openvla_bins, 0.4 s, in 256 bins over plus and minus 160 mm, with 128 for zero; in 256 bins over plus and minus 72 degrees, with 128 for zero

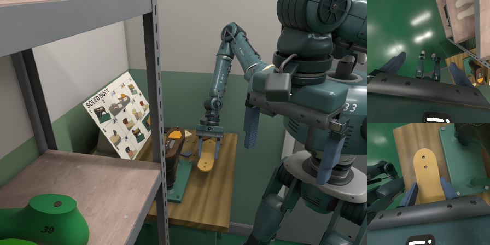R 99 132 1123, -11 99 -3, -97 -10 22, 57. L 150 50 411, 1 89 45, -66 -34 67, 110. Base. Camera 730, -1 -89 -45

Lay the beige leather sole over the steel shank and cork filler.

111 76 117 128 123 125 113 128 128 128 128 128 128 255 128 128 128
